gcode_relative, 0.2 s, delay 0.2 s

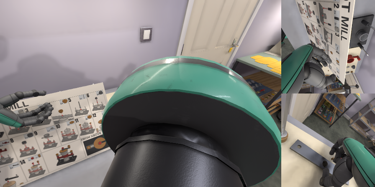R 66 -797 28, 0 0 -100, -78 -63 0, 24, tips 16 20 106, 16 74 108, 6 43 74, -10 40 66, -21 39 59. L 419 -287 283, -27 -95 -17, 1 -18 98, 30, tips 15 -24 124, 21 -69 126, 4 -69 125, -12 -70 122, -28 -72 109. Base. Head -73 38. Camera 44 -83 565, 20 -76 -62, -96 -29 4

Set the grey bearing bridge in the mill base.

T1 G91 G1 X-0.1 Y0.1 Z-3.0 A0.0 B0.0 C-0.2 S23.9
T2 G91 G1 X0.0 Y0.0 Z0.0 A0.0 B0.0 C0.0 S29.9
